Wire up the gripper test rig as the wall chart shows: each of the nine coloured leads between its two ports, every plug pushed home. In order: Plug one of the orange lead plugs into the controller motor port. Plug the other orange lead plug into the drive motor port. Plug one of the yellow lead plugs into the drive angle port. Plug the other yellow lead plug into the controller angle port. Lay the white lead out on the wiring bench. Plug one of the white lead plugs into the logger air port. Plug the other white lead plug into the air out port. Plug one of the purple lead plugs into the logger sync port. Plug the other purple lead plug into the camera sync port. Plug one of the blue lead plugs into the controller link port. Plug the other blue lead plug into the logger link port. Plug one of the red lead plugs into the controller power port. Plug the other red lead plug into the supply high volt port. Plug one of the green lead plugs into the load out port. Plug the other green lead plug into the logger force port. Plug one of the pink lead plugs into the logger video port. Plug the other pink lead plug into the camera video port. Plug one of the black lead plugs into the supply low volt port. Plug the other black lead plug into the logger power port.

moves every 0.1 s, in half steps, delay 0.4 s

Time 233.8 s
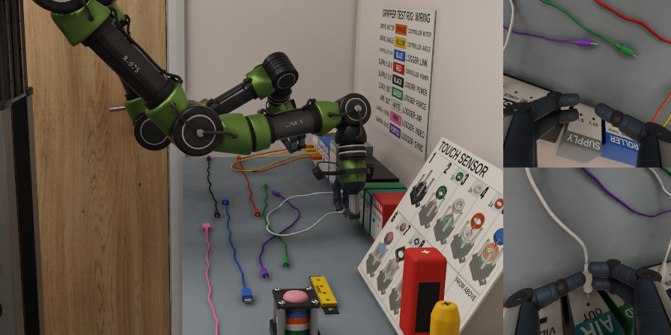C514 R553624639496593535484464592004t500490625i512510630m488512630e470569608 L528606726531595503463509593019t500518630i512483631m488483630e439587701

R514498501
R514498501
R512498499
R512498499
R514496501
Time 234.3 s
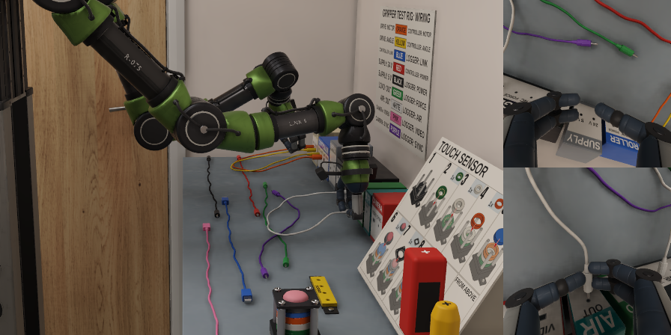C514 R555624640496593536485464592004t500490625i512510630m488512630e472567608 L528606726531595503463509593019t500518630i512483631m488483630e439587701

R516496501
R518496501
R518496501
R518496501
R518496501
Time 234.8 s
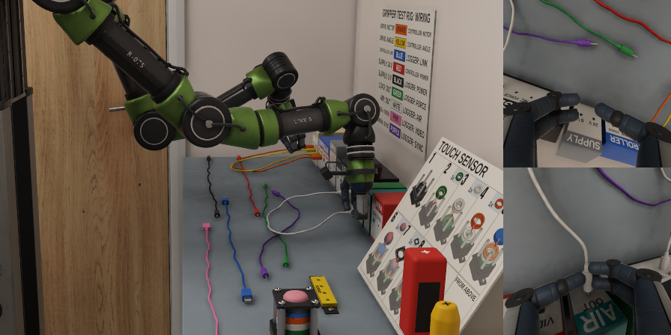C514 R558624640496593536486464592004t500490625i512510630m488511630e475565609 L528606726531595503463509593019t500518630i512483631m488483630e439587701

R518496501
hold
hold
hold
hold
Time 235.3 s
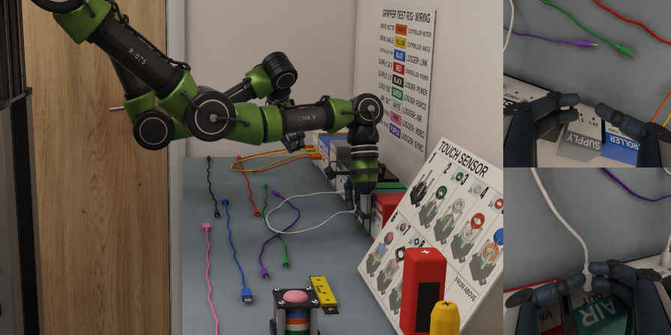C514 R560624640496593536486464592004t500490625i512510630m488511630e478561609 L528606726531595503463509593019t500518630i512483631m488483630e439587701

R502496498
R496498498
R494498498
R492498498
hold
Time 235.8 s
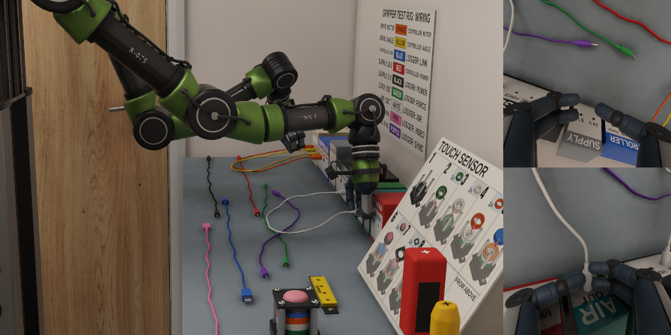C514 R560624640496593536486464592004t500490625i512510630m488511630e478561609 L528606726531595503463509593019t500518630i512483631m488483630e439587701

hold
hold
hold
R494494498t500507497i500492496 Lt500501499i500499500m500499500
R490488498t500501500i500498498m500497498
